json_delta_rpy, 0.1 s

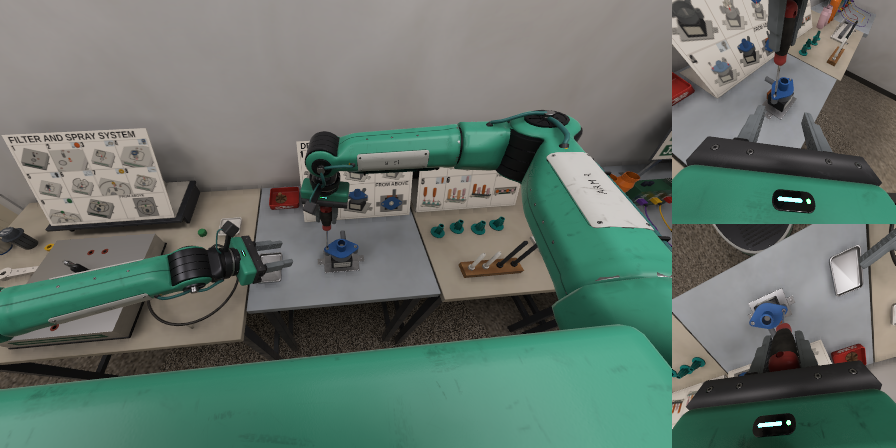R 544 -19 1101, 0 1 -100, 22 98 1, 33. L 461 103 1071, 38 -78 -50, -89 -45 2, 55. Base. Head -5 53. Camera 130 -6 1621, 60 -6 -80, -9 -100 0

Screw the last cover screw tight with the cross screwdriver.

{"right": {"position": {"x": 0.1, "y": 1.1, "z": -0.2}, "rotation": {"roll": 0.4, "pitch": -0.3, "yaw": 10.3}, "grip": 0.00}}
